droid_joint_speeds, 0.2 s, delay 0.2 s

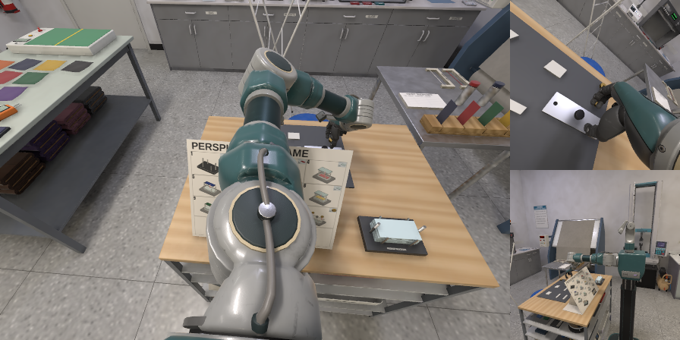R joints 98 87 110 78 126 57 86, -193 -720 75, -1 0 -100, -1 -100 0, 40, tips 15 19 124, 23 74 125, 6 75 125, -10 41 66, -22 39 60. Torso joints 723. Base. Head -86 50. Camera 54 -84 640, 5 -64 -77, -100 -7 0

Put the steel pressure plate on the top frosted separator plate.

[0.14, -0.02, 0.15, 0.02, 0.05, -0.23, -0.20, 0.58, 0.000, 0.000, 0.000, 0.000, 0.000, 0.000, 0.000, 0.000, 0.000, 0.000, 0.000, 0.000, 0.000, 0.000, 0.000, 0.000, 0.000, 0.000, 0.00, 0.00, 0.00]
